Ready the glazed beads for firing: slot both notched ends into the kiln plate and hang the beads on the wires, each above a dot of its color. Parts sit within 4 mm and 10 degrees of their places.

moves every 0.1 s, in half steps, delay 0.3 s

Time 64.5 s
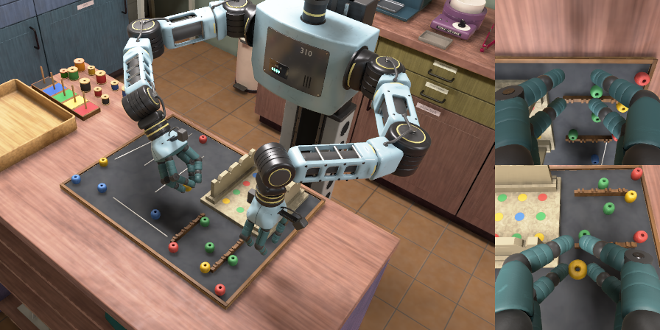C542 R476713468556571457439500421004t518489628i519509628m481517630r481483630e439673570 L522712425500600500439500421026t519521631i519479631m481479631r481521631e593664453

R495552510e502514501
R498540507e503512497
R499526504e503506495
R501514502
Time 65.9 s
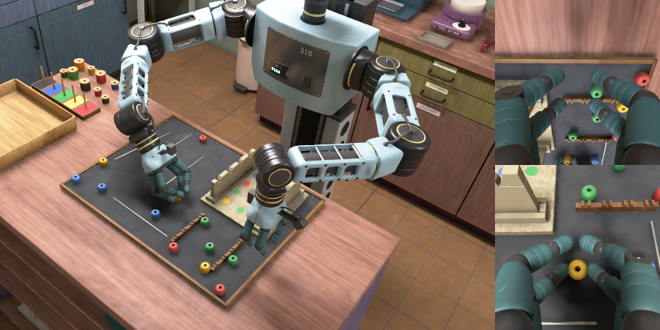C542 R472728472556571457439500421007t518487629i519511628m481518630r481483631e439678572 L522712425500600500439500421026t519521631i519479631m481479631r481521631e593664453

R506478498501500502500
R510472493503500503500m500501500r500499500
R525470478507500510500
R539472462513500517500
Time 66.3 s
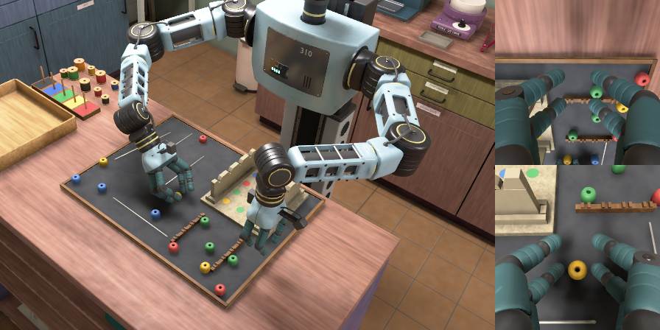C542 R472726472556571457439500421031t518476631i519524631m481524631r481476631e439677572 L522712425500600500439500421026t519521631i519479631m481479631r481521631e593664453

R560482441520500525500
R574492426524500533500
R579498421525500534500
R574500426522500533500
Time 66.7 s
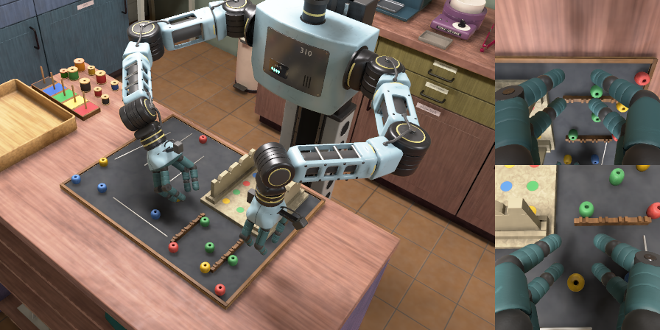C542 R476722468551576461439500421032t518476631i519524631m481524631r481476631e440674568 L522712425500600500439500421026t519521631i519479631m481479631r481521631e593664453

R560500443519500528500
R543500462513500521500
R523498481
R510498493
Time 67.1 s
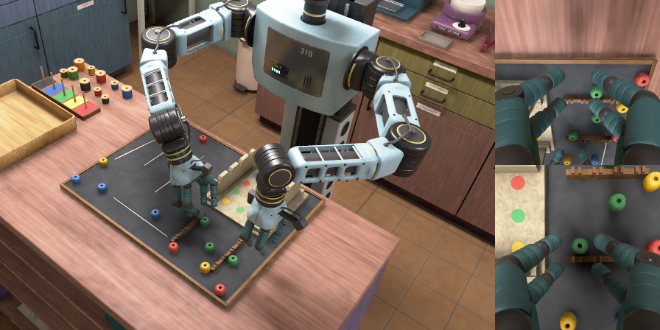C542 R488722455536589473439501420032t518476631i519524631m481524631r481476631e452668548 L522712425500600500439500421026t519521631i519479631m481479631r481521631e593664453

hold
R499498502500502500500
hold
hold
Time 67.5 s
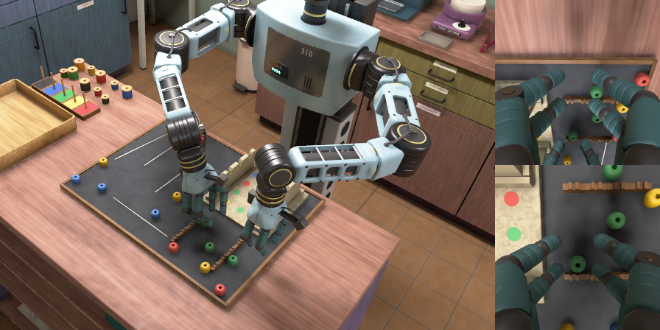C542 R492722451530593477439500420032t518476631i519524631m481524631r481476631e461665539 L522712425500600500439500421026t519521631i519479631m481479631r481521631e593664453

hold
R501506504
R501516504
R501526504
R501532504
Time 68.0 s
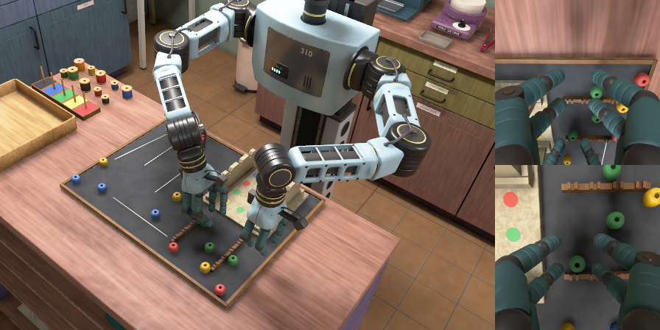C542 R492722451530593477439500421032t518476631i519524631m481524631r481476631e461665539 L522712425500600500439500421026t519521631i519479631m481479631r481521631e593664453

R501530504
R501522504
hold
hold
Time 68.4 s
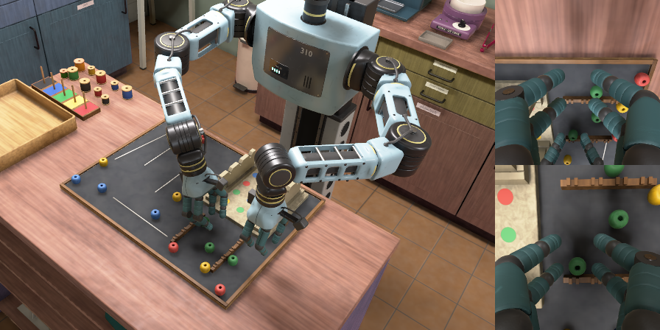C542 R492727451530593477439500421032t518476631i519524631m481524631r481476631e462668539 L522712425500600500439500421026t519521631i519479631m481479631r481521631e593664453

hold
hold
Rt500506500i500495500m500495500r500505500
hold
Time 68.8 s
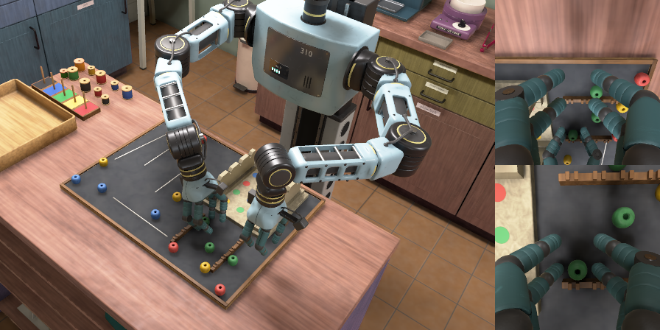C542 R492729451530593477439500421032t518476631i519524631m481524631r481476631e462669539 L522712425500600500439500421026t519521631i519479631m481479631r481521631e593664453

Rt500506500r500505500
Ri500495500m500495500r500505500
R499494502t500503499i500497499m500497499r500504499
R499486502t500506498i500492498m500492498r500509497
R499472504t500506498i500492497m500490497r500510497
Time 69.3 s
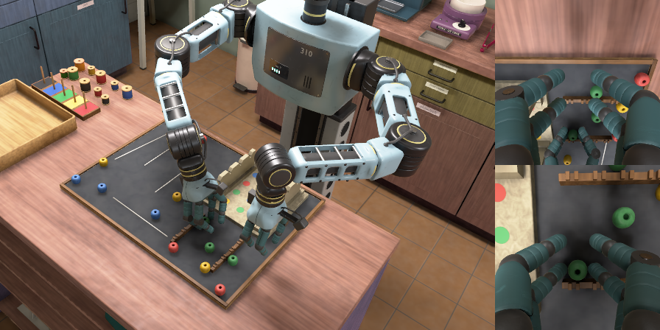C542 R492729451530593477439500421021t518482631i519520631m481520631r481480631e462669539 L522712425500600500439500421026t519521631i519479631m481479631r481521631e593664453

R500456506t500506498i500492498m500490497r500510497
R498438509t500496501i500503501m500498500r500501500
R499424511t500495502i500505503
R499414517
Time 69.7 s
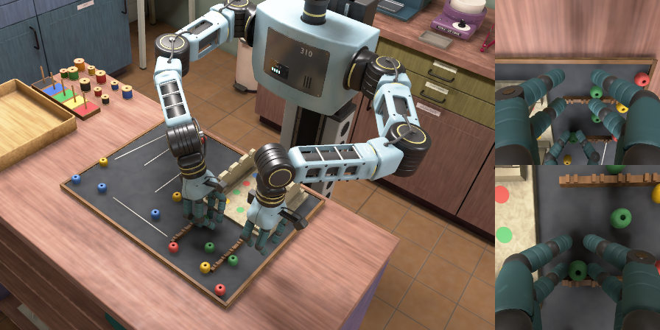C542 R492725451530593477439500421006t518489629i519511629m481518631r481483631e461667539 L522712425500600500439500421026t519521631i519479631m481479631r481521631e593664453

R499412525m500497500r500503500
R495420541i500501500m500496500e472456531
R493434560
R490456586m500495499r500504499
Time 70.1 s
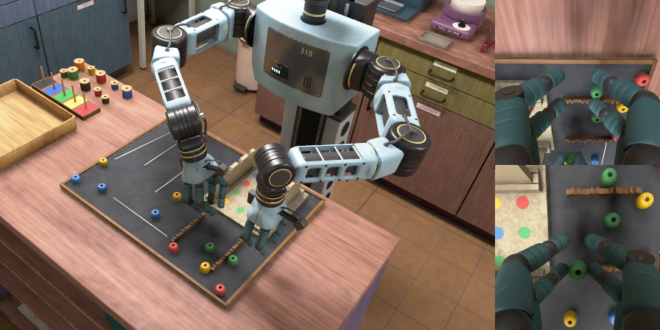C542 R492712453530593477439500421016t518484631i519516631m481519631r481482631e459661541 L522712425500600500439500421026t519521631i519479631m481479631r481521631e593664453

R489474605
R487492620r500505499
R488502622
R488516610m500495498r500505498
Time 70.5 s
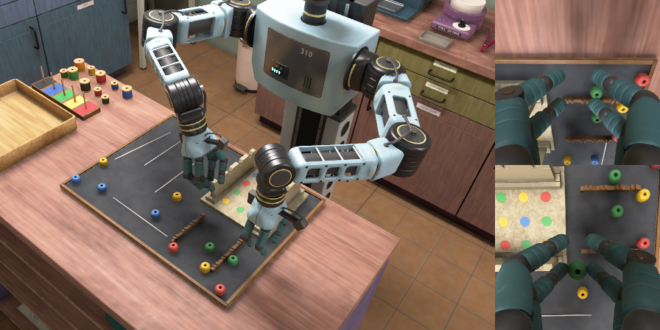C542 R491704463529593476439499421016t518484631i519516631m481518632r481482632e453656548 L522712425500600500439500421026t519521631i519479631m481479631r481521631e593664453

R492530592r500506498
R494550566m500494498
R496566545r500506498
R500576527
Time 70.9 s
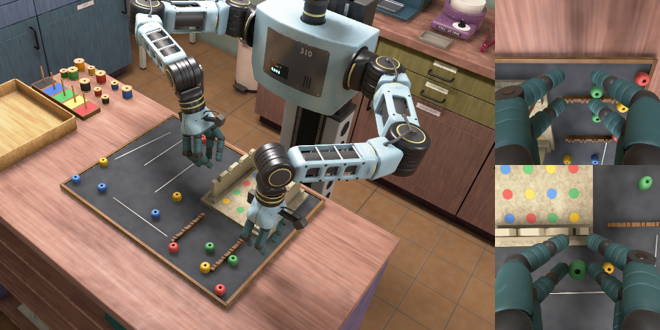C542 R488705484529593476439499421016t518484631i519516631m481518632r481482632e441655567 L522712425500600500439500421026t519521631i519479631m481479631r481521631e593664453

R499578519r500507498e497526503
R500574513m500493498
R501568510r500507497
R500556508
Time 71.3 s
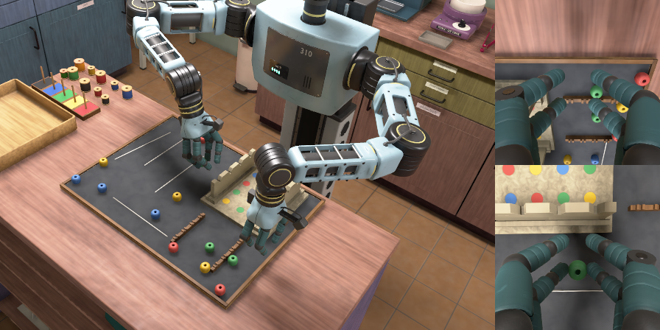C542 R488715489530593477439500421016t518484631i519516631m481518632r481482632e439659571 L522712425500600500439500421026t519521631i519479631m481479631r481521631e593664453

R500540506m500493497r500508497
R501526504m500492497
R501514502
hold
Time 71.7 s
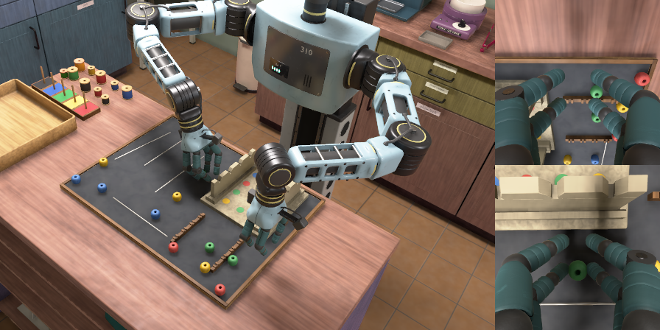C542 R488727491530593477439500421016t518484631i519516631m481518632r481482631e438664571 L522712425500600500439500421026t519521631i519479631m481479631r481521631e593663453

R501502502
Rm500492497
Rm500491497r500509497
hold
